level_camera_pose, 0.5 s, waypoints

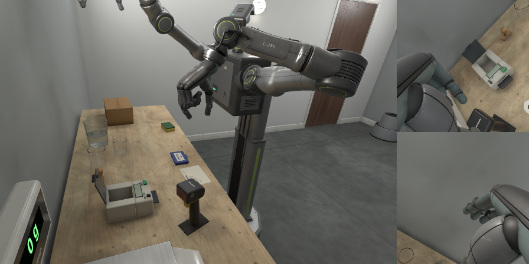R -373 -41 1010, 0 100 0, -94 0 -35, 114, tips 18 -13 147, 25 124 148, 5 125 149, -15 125 145, -33 123 122. L 8 257 681, 18 98 -5, 97 -17 20, 28, tips 18 -20 148, 18 -79 149, 8 -52 88, -12 -48 79, -26 -46 71. Camera 664, 3 43 90, 100 -6 0
R407490502500600500406500465114t500500500i500500500m500500500r500500500l500500500 L502564420518598495597483520028t500500500i500500500m500500500r500500500l500500500

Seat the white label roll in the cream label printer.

L497598429518598495597483518007t500482498i501512497m500500498r500500498l501499498
